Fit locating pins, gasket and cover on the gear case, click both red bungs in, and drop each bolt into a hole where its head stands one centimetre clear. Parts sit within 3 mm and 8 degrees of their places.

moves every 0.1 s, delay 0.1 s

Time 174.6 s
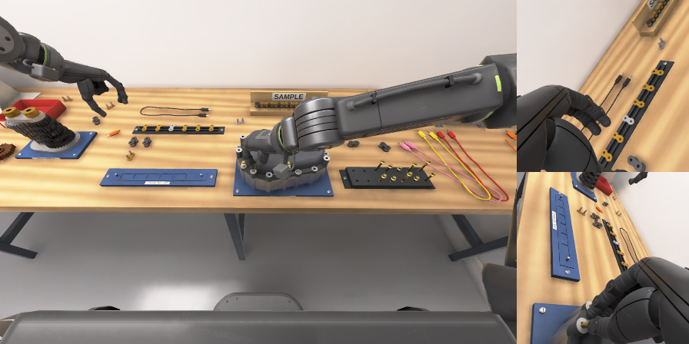C553 R498593322490599506420489559000t512534605i519542604m506548606r491536547l482535543e593531296 L411573354501600500461500408046t513490604i520431605m505432605r492466555l482467550e377544264 E500553

R501501499t500509497i499498499m499492496
Rt500510496i499497499m499491496
hold
Rt500508497m500493497
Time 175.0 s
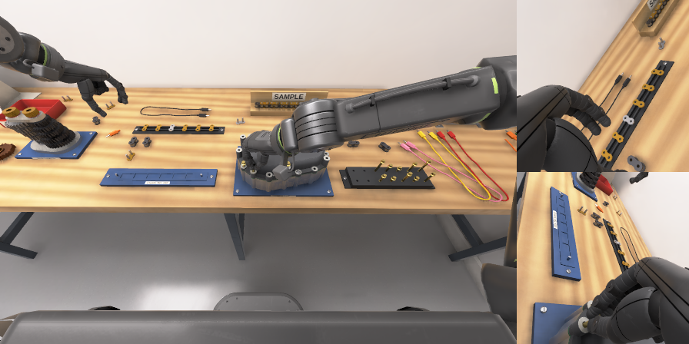C553 R498593322491599506420489559000t512534604i519542604m505548606r491536547l482535543e593531296 L411573354501600500461500408046t513490604i520431605m505432605r492466555l482467550e377544264 E500553

R501500499500498500500t500502500i500499500m500498499
R501499499500497500500t500499500i500501500m500501500
Rt500499500i500502500
R501499499t500498500i500503500m500502500
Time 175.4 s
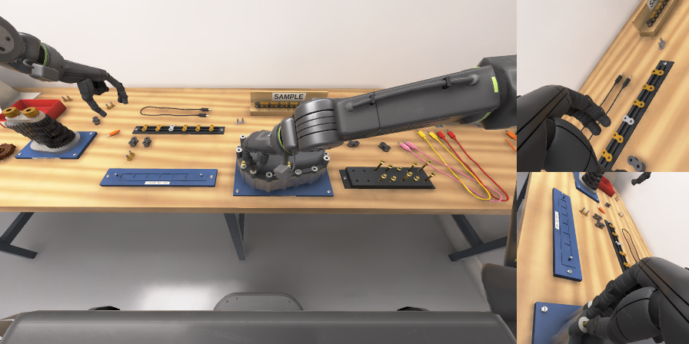C553 R498593322491599506419489557001t512533605i519543605m505550606r491536547l482535543e593531296 L411573354501600500461500408046t513490604i520431605m505432605r492466555l482467550e377544264 E500553

Rt500497500i500503500m500502500
R501499499t500494500i500507500m500505499r500499501l500500501
R502496499t500494500i500509500m500505499r500499504l500499503
R504491499t500498500i500506501m500501500r500499503e501492496
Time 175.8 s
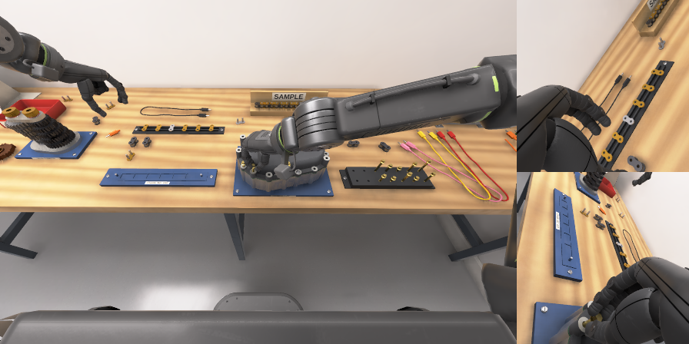C553 R498593322490599506418489557012t512528605i519549604m505555605r491535549l482534544e593530296 L411573354501600500461500408046t513490604i520431605m505432605r492466555l482467550e377544264 E500553

R511485500t500497500i501505501m500501500r501498503l501498503e508488490
R520480501m500499500r501498503l501499503e517487483
R535480504i500501500l501499502e529493474
R547483506r500500502e537500467
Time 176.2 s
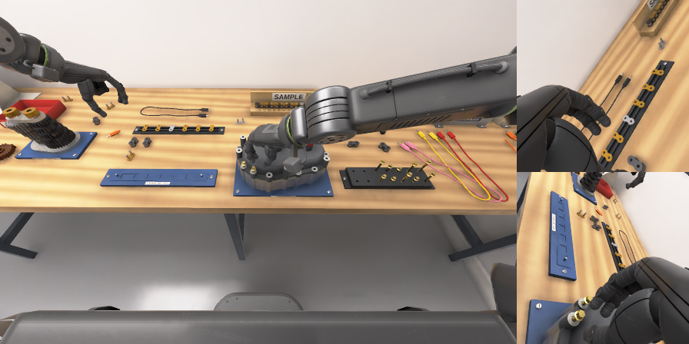C553 R504587323490599506418489557017t512525605i520554605m505555605r492533553l482533548e599527291 L411573354501600500461500408046t513490604i520431605m505432605r492466555l482467550e377545264 E500553

R558488507l500500501e543509461
R564492508500501500500r500500501l500500501e545516457
R569495509r500500501l500500501e543523455
R571498509l500500501e538529455
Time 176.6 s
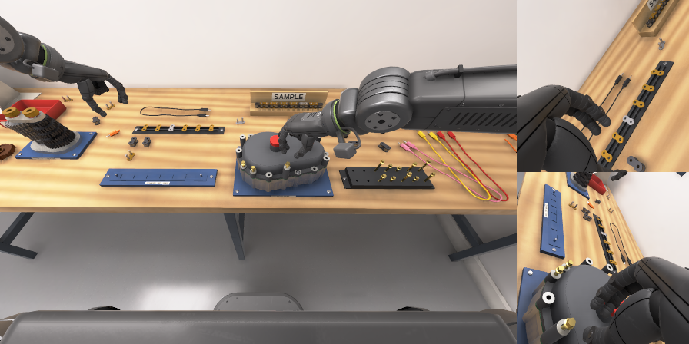C553 R526584326490599506419488557017t512525605i520554605m505554605r492533554l482532549e614532276 L411573354501600500461500408046t513490604i520431605m505432605r492466555l482467550e377544264 E500553

R572501509r500501501e533530455
R572504509e526529458
R571507509e521526461
R570509509
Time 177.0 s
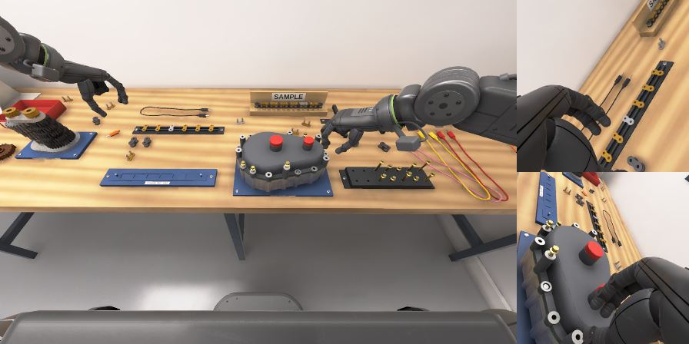C553 R550584330490599506419488557017t512525605i520554605m505554605r492534555l482532550e625542260 L411573354501600500461500408046t513490604i520431605m505432605r492466555l482467550e377544264 E500553

R568512508500501499500
R565514508
R559518507
R552520506
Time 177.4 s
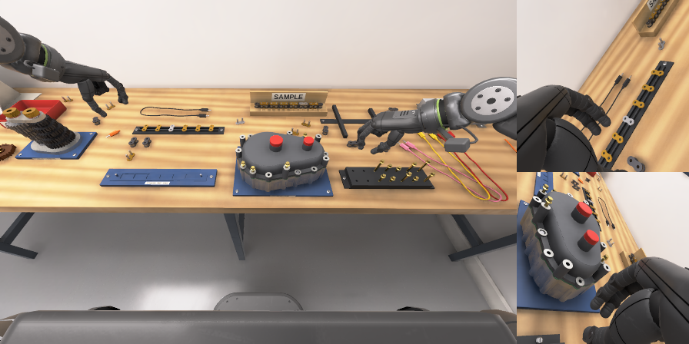C553 R573589333490599507419488558017t512525605i520554605m505554605r492534555l482532550e628549251 L411573354501600500461500408046t513490604i520431605m505432605r492466555l482467550e377545264 E500553

R542523505
R532525503
R521521502500501499500
R512515501
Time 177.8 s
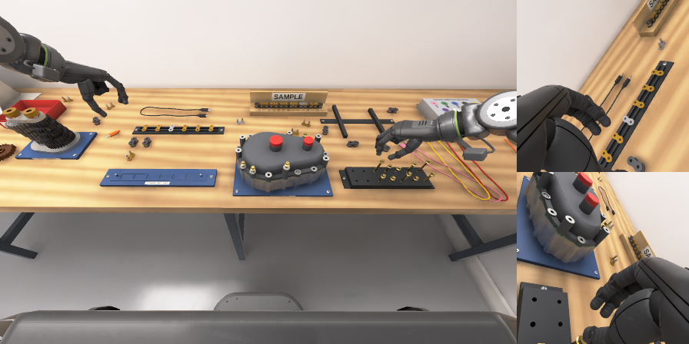C553 R586598335490599506420488558017t512525605i520554605m505554605r492534555l482532550e628552249 L411573354501600500461500408046t513490604i520431605m505432605r492466555l482467550e377544264 E500553

R506508500
hold
hold
hold
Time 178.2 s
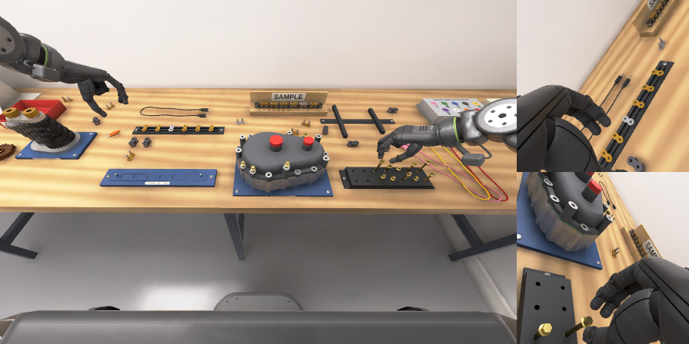C553 R588600335490599506420488559017t512525605i520554605m505554605r492534555l482532550e629552249 L411573354501600500461500408046t513490604i520431605m505432605r492466555l482467550e377544264 E500553

hold
hold
R498499499
hold
R498499499
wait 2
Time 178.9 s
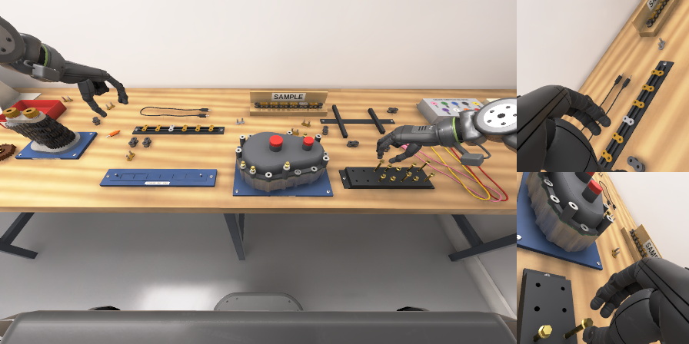C553 R587600335491599506420489559017t512525605i520554605m505554605r492534555l482532550e628552249 L411573354501600500461500408046t513490604i520431605m505432605r492466555l482467550e377544264 E500553

hold
R500501499
R500503499
R500506499
R500508499
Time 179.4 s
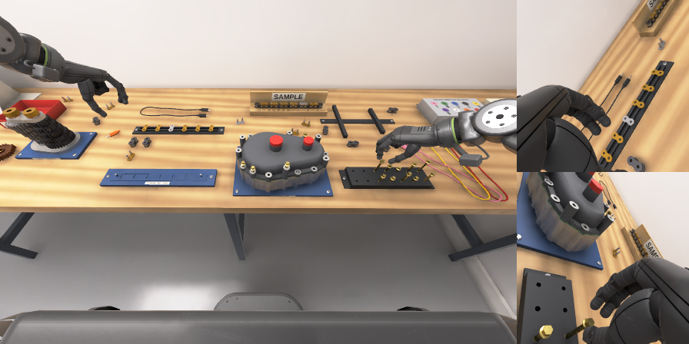C553 R587601335490599506420489559017t512525605i520554605m505554605r492534555l482532550e628552249 L411573354501600500461500408046t513490604i520431605m505432605r492466555l482467550e377544264 E500553

R500508499501500500500
R500506498t500504500i500497500m500497500
Rt500506500i500495500m500495500
R500501499t500506500i500495500m500495500
